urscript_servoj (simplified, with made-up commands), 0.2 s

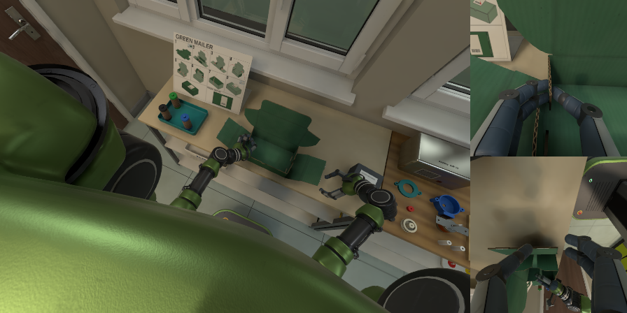R joints 25 -8 101 45 -68 156, 450 -238 84, 0 52 -86, -100 -5 -3, 50, tips 0 -34 146, 12 33 147, -12 33 146. L joints 0 -16 89 72 -41 17, 526 159 50, 88 3 -47, -1 -100 -9, 0, tips 0 9 145, 12 -6 145, -12 -4 146. Torso joints 678. Base. Camera 83 25 909, 35 17 -92, 43 -90 0
right: servoj([0.4292, -0.1440, 1.7644, 0.7890, -1.1843, 2.7159])
right: rq_move(154)
right: set_thumb([0.000, -0.034, 0.146])
right: set_index([0.012, 0.033, 0.147])
right: set_middle([-0.012, 0.033, 0.146])
left: servoj([0.0047, -0.2771, 1.5474, 1.2530, -0.7096, 0.3008])
left: rq_move(255)
left: set_thumb([0.000, 0.009, 0.145])
left: set_index([0.012, -0.006, 0.145])
left: set_middle([-0.012, -0.004, 0.146])
set_torso([0.678])
set_base([0.000, 0.000, 0.0000])

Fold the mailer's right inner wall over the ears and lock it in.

right: servoj([0.4262, -0.1444, 1.7671, 0.7842, -1.1825, 2.7182])
right: rq_move(153)
right: set_index([0.012, 0.034, 0.147])
right: set_middle([-0.012, 0.033, 0.147])
left: servoj([0.0005, -0.2761, 1.5251, 1.2977, -0.6930, 0.2404])
left: set_thumb([0.000, -0.011, 0.135])
left: set_index([0.012, 0.013, 0.135])
left: set_middle([-0.012, 0.013, 0.138])
set_base([0.000, 0.000, -0.0001])
